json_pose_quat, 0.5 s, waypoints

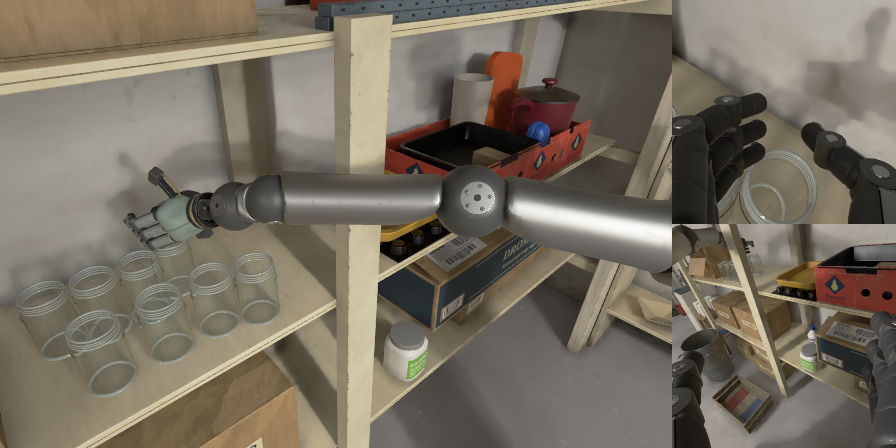R 484 -58 1202, -1 99 -17, 99 -1 -13, 126, tips 0 -75 145, 23 74 147, 0 74 147, -23 74 147. L 260 1126 1161, 38 86 -35, 92 -32 21, 27, tips 0 23 145, 23 -22 146, 0 -22 147, -23 -22 146. Camera -403 717 1568, 85 8 -52, 8 -100 -1
{"right": {"position": [0.484, -0.058, 1.202], "rotation": [0.488, -0.571, -0.508, -0.421], "gripper": 0.126, "thumb": [0.000, -0.075, 0.145], "index": [0.023, 0.074, 0.147], "middle": [0.000, 0.074, 0.147], "ring": [-0.023, 0.074, 0.147]}, "left": {"position": [0.260, 1.126, 1.161], "rotation": [0.255, -0.633, -0.525, -0.509], "gripper": 0.027, "thumb": [0.000, 0.023, 0.145], "index": [0.023, -0.022, 0.146], "middle": [0.000, -0.022, 0.147], "ring": [-0.023, -0.022, 0.146]}}

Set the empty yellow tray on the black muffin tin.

{"right": {"position": [0.484, -0.058, 1.201]}, "left": {"position": [0.263, 1.128, 1.148], "rotation": [0.259, -0.629, -0.522, -0.516], "gripper": 0.028, "thumb": [0.000, 0.024, 0.145], "index": [0.023, -0.022, 0.147], "ring": [-0.023, -0.022, 0.147]}}
